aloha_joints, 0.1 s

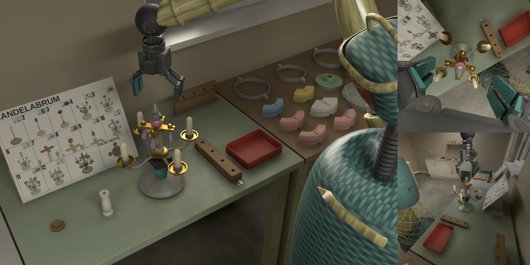R joints 148 8 40 92 -27 -68 104, 714 34 350, -1 -1 -100, -87 -49 1, 112. Torso joints 521. Camera -168 734 1062, 57 -56 -61, -71 -71 -1
[2.576, 0.132, 0.693, 1.611, -0.479, -1.195, 1.817, 1.00, 0.521]

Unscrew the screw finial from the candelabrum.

[2.574, 0.132, 0.691, 1.618, -0.481, -1.184, 1.817, 1.00, 0.520]
